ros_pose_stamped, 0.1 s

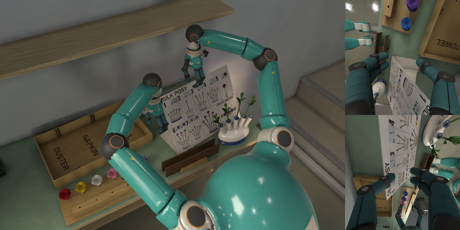R 523 -233 324, 0 1 -100, -100 1 0, 32, tips 0 -25 146, 12 24 147, -12 24 147. L 506 7 227, 0 0 -100, 100 1 0, 59, tips 0 39 146, 12 -38 147, -12 -38 147. Base. Camera -197 559 1159, 52 -49 -70, -69 -73 -1
right_pose: {position: {x: 0.5229, y: -0.2334, z: 0.3240}, orientation: {x: -0.703, y: 0.711, z: 0.002, w: 0.002}}
right_gripper: {position: 0.0318}
right_thumb: {thumb_x: 0.0000, thumb_y: -0.0247, thumb_z: 0.1458}
right_index: {index_x: 0.0115, index_y: 0.0242, index_z: 0.1468}
right_middle: {middle_x: -0.0115, middle_y: 0.0242, middle_z: 0.1468}
left_pose: {position: {x: 0.5055, y: 0.0070, z: 0.2268}, orientation: {x: 0.704, y: 0.711, z: 0.001, w: 0.002}}
left_gripper: {position: 0.0591}
left_thumb: {thumb_x: 0.0000, thumb_y: 0.0386, thumb_z: 0.1457}
left_index: {index_x: 0.0115, index_y: -0.0377, index_z: 0.1466}
left_middle: {middle_x: -0.0115, middle_y: -0.0377, middle_z: 0.1467}
base: {forward: 0.0000, left: 0.0000, turn_left: 0.000}

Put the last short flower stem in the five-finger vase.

right_pose: {position: {x: 0.5219, y: -0.2347, z: 0.3241}, orientation: {x: -0.703, y: 0.712, z: 0.002, w: 0.003}}
right_gripper: {position: 0.0316}
right_thumb: {thumb_x: 0.0000, thumb_y: -0.0248, thumb_z: 0.1458}
right_index: {index_x: 0.0115, index_y: 0.0243, index_z: 0.1467}
right_middle: {middle_x: -0.0115, middle_y: 0.0243, middle_z: 0.1467}
left_pose: {position: {x: 0.5046, y: 0.0063, z: 0.2272}, orientation: {x: 0.704, y: 0.710, z: 0.001, w: 0.001}}
left_gripper: {position: 0.0597}
left_thumb: {thumb_x: 0.0000, thumb_y: 0.0389, thumb_z: 0.1457}
left_index: {index_x: 0.0115, index_y: -0.0380, index_z: 0.1467}
left_middle: {middle_x: -0.0115, middle_y: -0.0380, middle_z: 0.1467}
base: {forward: 0.0167, left: 0.0186, turn_left: 0.097}
